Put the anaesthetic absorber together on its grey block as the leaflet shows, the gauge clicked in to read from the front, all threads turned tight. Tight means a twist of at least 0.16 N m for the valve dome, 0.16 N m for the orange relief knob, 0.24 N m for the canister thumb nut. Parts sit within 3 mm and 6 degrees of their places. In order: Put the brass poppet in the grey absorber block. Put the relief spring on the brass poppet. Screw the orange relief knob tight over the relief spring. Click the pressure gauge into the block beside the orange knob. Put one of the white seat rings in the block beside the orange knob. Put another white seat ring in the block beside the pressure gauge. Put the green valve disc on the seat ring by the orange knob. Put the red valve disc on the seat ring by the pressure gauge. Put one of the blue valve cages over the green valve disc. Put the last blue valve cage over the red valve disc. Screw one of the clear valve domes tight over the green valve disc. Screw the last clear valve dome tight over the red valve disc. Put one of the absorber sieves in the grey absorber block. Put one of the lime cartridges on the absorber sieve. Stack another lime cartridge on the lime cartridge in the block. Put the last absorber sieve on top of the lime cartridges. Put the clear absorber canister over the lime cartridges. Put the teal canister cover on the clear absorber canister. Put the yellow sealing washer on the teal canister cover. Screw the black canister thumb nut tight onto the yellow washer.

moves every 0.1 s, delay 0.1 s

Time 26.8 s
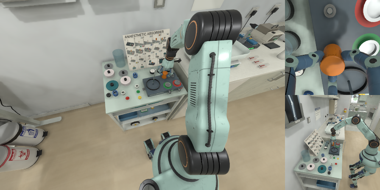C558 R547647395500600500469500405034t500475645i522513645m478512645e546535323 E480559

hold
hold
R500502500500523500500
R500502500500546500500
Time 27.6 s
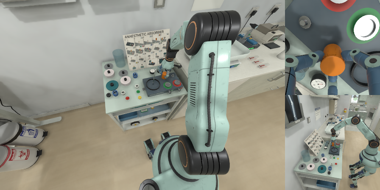C558 R547648395500600501408500461034t500475645i522513645m479513645e545535324 E480559

R500501500500555500500
R500501500500554500500
R500502500500554500500
R500501500499555500500
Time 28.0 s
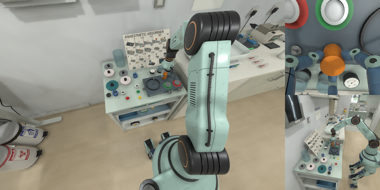C558 R547648395500600501409500541034t500475645i522513645m479513645e545535323 E480559

R500501500499555500500
R500502500500555499500
R499501500500554499500
R499501500500554500500
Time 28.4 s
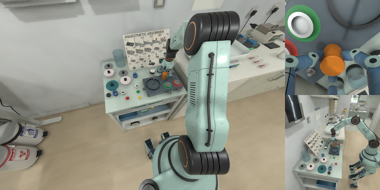C558 R547648395501600500469500595034t500475645i522513645m479513645e545536324 E480559

R500501500500554500500
R500501500500555500500
R500501501500554500500
R500501501500555500500
